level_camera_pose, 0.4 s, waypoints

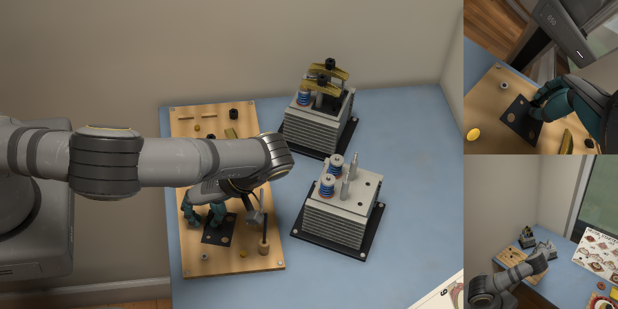R -46 1054 729, 0 100 0, -98 0 19, 17, tips 13 24 104, 20 54 105, 5 54 105. Base. Camera 1071, 0 77 64, 100 0 0
R489763432500600500402500519017t500500500i500500500m500500500 B500500500

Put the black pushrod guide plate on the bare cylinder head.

R489763432500600500402500519005t500507500i500494500m500493500
